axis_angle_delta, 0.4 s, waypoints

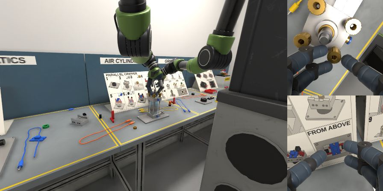R 639 -319 172, 65 -12 -75, -18 -98 0, 23, tips 0 -20 146, 12 19 147, -12 20 147. L 434 -153 180, 0 0 -100, -91 -41 0, 14, tips 0 17 144, 12 -18 147, -12 -10 144. Base. Camera -152 318 388, 79 -53 -29, -55 -83 3

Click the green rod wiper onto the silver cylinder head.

right position: 0.0 0.0 0.0; rotation: 0.55 0.01 -0.84 0.4; gripper: 2.3; thumb: 0.0 0.0 0.0; index: 0.0 0.0 0.0; middle: 0.0 0.0 0.0
left position: 0.0 -0.1 3.9; rotation: -0.83 0.55 0.10 0.2; gripper: 1.9; thumb: 0.0 0.2 0.1; index: 0.0 -0.1 0.0; middle: 0.0 -0.7 0.2
base: 0.0 0.0 0.0
